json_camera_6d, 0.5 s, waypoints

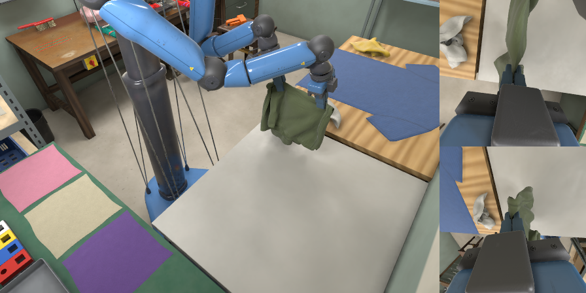R 352 -148 982, 29 58 76, -58 74 -34, 6. L 229 -221 1058, 37 82 44, -63 57 -52, 8. Base. Camera 1047, -3 -69 -72
{"right": {"position": [0.352, -0.148, 0.982], "rotation": [0.758, 0.346, -0.553, -0.584, 0.737, -0.339], "gripper": 0.006}, "left": {"position": [0.229, -0.221, 1.058], "rotation": [0.678, 0.089, -0.729, -0.635, 0.571, -0.521], "gripper": 0.008}, "base": [0.000, 0.000, 0.000]}

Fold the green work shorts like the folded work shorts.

{"right": {"position": [0.353, -0.147, 0.980], "rotation": [0.752, 0.343, -0.563, -0.586, 0.738, -0.334], "gripper": 0.005}, "left": {"position": [0.228, -0.222, 1.058], "rotation": [0.675, 0.090, -0.732, -0.639, 0.567, -0.519], "gripper": 0.006}, "base": [0.000, 0.000, 0.000]}
